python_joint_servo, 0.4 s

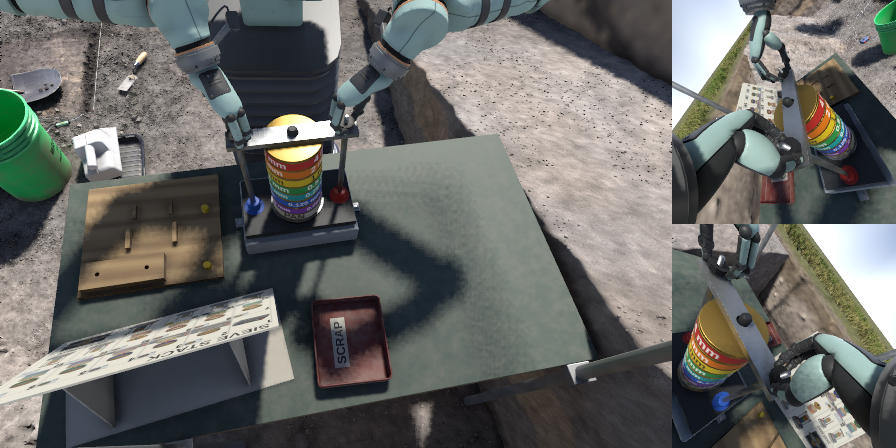R joints 92 55 -76 125 83 -79 92, 436 -38 1034, 0 1 -100, 87 48 0, 20, tips 9 26 103, 20 56 105, 4 61 105. L joints 66 76 -52 127 104 -65 26, 415 155 1033, 0 0 -100, -52 85 0, 19, tips 20 -27 103, 14 -61 105, 3 -55 105. Torso joints 269. Base. Camera 900 89 1587, -46 6 -89, 4 100 4
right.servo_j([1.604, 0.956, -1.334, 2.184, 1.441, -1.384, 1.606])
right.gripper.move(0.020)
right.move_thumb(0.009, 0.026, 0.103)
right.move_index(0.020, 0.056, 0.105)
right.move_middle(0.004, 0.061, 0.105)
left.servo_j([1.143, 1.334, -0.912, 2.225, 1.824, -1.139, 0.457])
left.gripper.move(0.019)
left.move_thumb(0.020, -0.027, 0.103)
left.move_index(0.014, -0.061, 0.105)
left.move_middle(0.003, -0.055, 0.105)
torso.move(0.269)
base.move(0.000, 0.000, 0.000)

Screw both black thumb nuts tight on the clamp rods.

right.servo_j([1.716, 0.878, -1.426, 2.191, 1.509, -1.634, 2.101])
right.gripper.move(0.004)
right.move_thumb(0.022, 0.055, 0.088)
right.move_index(0.017, 0.036, 0.097)
right.move_middle(0.004, 0.046, 0.100)
left.servo_j([1.125, 1.282, -0.874, 2.104, 2.120, -1.218, -0.011])
left.gripper.move(0.003)
left.move_thumb(0.010, -0.053, 0.091)
left.move_index(0.017, -0.037, 0.097)
left.move_middle(0.004, -0.046, 0.101)
